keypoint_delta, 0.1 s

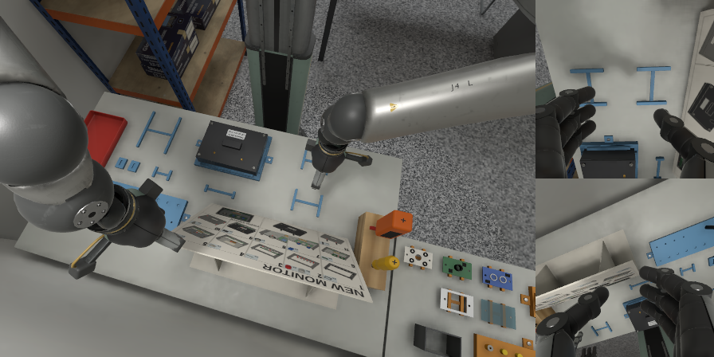R -201 475 78, -1 100 1, -85 -1 53, 36, tips 0 -28 145, 23 26 147, 0 25 146, -23 26 147. L 130 659 266, 1 100 1, -36 1 -93, 69, tips 0 44 145, 23 -43 147, 0 -43 147, -23 -43 147. Base. Camera 789, -2 94 35, 100 2 0

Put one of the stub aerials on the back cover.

R450500518486501503514499509t500509498i500495499m500496499r500495499 L500500500499500496502500504t500500500 B500500500
